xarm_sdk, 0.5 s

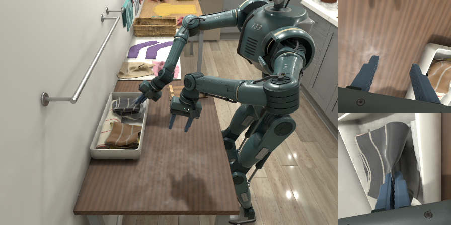R 631 -11 69, 69 0 -73, -73 0 -69, 3. L 435 306 171, 26 1 -97, 97 -1 26, 53. Base. Camera 464 1062 819, 1 -80 -61, -100 0 -2
right.set_servo_cartesian([630.6, -10.9, 68.7, -136.6, -0.2, -90.0])
right.set_gripper_position(23)
left.set_servo_cartesian([434.8, 305.9, 171.5, 165.0, -0.7, 89.7])
left.set_gripper_position(407)
base.move(0.0, 0.0, 0.0)

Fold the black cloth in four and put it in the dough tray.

right.set_servo_cartesian([627.1, -10.4, 71.2, -136.7, -0.1, -90.1])
right.set_gripper_position(216)
left.set_servo_cartesian([434.9, 305.8, 171.8, 165.0, -0.7, 89.7])
